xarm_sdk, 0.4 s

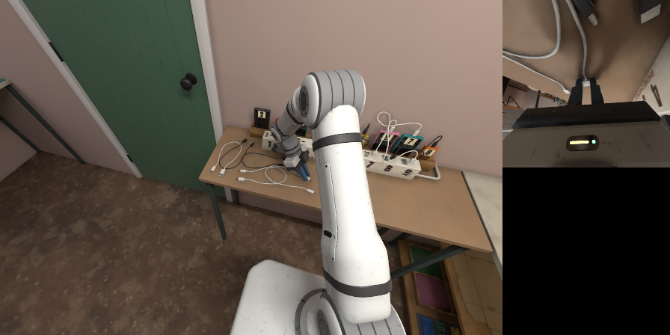R 544 111 16, -15 -56 -81, 96 -27 0, 14. Base. Camera -4 173 705, 59 19 -78, 30 -95 0
arm.set_servo_cartesian([543.9, 110.8, 15.6, 180.0, 35.5, 74.6])
arm.set_gripper_position(108)
base.move(0.0, 0.0, 0.0)

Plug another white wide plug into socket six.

arm.set_servo_cartesian([547.0, 98.6, 49.3, 173.6, 26.3, 66.9])
arm.set_gripper_position(1)
base.move(-0.1, 0.0, 0.0)
